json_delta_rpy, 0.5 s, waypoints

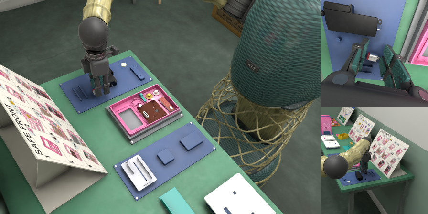R 717 -248 34, 0 1 -100, 18 98 1, 35. Camera 1017 394 799, -43 -46 -78, -79 60 8

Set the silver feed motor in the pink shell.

{"arm": {"position": {"x": -0.5, "y": -0.8, "z": -5.8}, "rotation": {"roll": 0.1, "pitch": 0.1, "yaw": 0.5}, "grip": 0.25}}
